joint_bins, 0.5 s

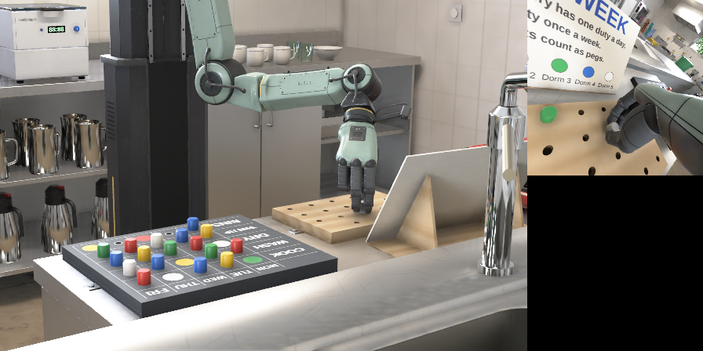R joints -30 4 96 -36 -89 73, 532 130 21, 0 0 -100, 70 -71 0, 13, tips 20 39 148, 31 71 150, 8 71 150, -13 48 76. Torso joints 784. Camera 1855 -1032 511, -80 55 -24, 57 82 1

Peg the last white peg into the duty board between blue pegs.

132 127 154 128 110 110 0 128 129 128 128 126 128 128 127 128 128 129 124 128
